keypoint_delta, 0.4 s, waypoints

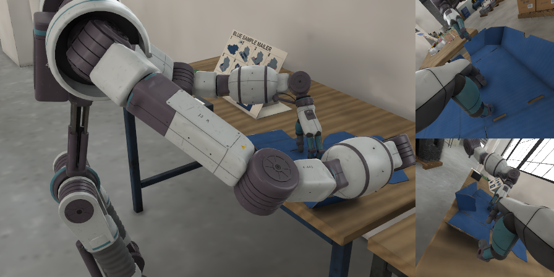R 413 863 1327, -7 97 22, -34 -23 91, 32, tips 23 23 137, 23 96 141, 8 54 93. L 341 918 1620, 1 100 0, -34 0 94, 60, tips 21 -18 153, 30 -98 155, 6 -98 154. Base. Camera 1741, -1 47 88, 100 2 0

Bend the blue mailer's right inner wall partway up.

R492454535483496538488483526t499502500i500500499m500500500 L499523501497500505500500495t499501500i501492501m500500500 B500500500
